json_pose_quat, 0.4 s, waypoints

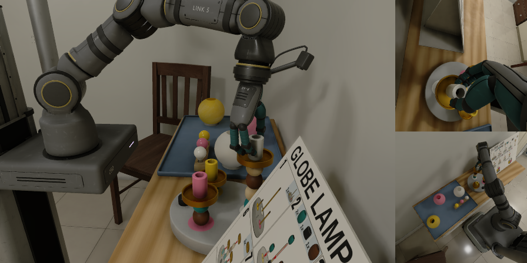R 523 -158 183, 28 31 -91, -59 -69 -42, 25, tips 9 20 104, 19 56 105, 3 58 105. Base. Camera 479 -659 410, -12 92 -38, 99 12 -3
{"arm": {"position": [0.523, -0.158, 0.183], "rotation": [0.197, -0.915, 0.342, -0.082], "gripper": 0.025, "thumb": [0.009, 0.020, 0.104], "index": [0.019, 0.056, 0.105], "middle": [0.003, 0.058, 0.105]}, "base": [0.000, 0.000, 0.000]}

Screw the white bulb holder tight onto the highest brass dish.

{"arm": {"position": [0.522, -0.156, 0.183], "rotation": [0.208, -0.913, 0.342, -0.079], "gripper": 0.031, "thumb": [0.008, 0.017, 0.104], "index": [0.019, 0.059, 0.105], "middle": [0.003, 0.061, 0.105]}}
